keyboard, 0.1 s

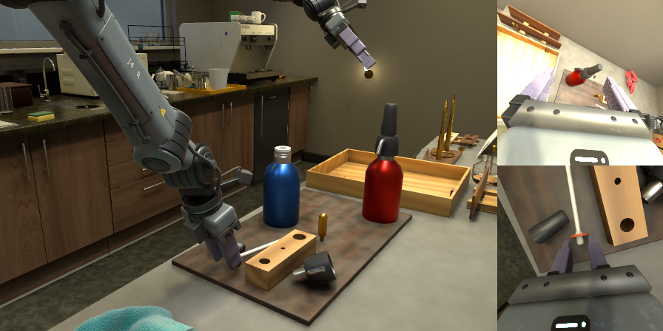R -40 390 700, 27 93 27, 70 0 -71, 32. L 297 46 1117, 50 63 -60, -49 -37 -79, 94. Base. Camera 432, 0 29 96, 100 0 0

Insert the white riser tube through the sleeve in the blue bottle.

R> f2 w1 x32
